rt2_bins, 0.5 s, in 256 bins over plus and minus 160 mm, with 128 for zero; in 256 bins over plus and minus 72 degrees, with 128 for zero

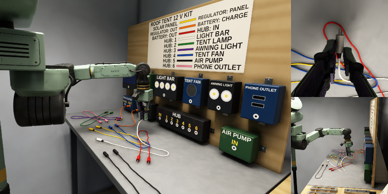R 694 182 96, 11 5 -99, 40 -92 0, 12. Base. Camera 176 -541 350, 58 80 -16, 81 -58 5

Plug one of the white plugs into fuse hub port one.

0 187 123 110 128 128 90 254 128 128 128
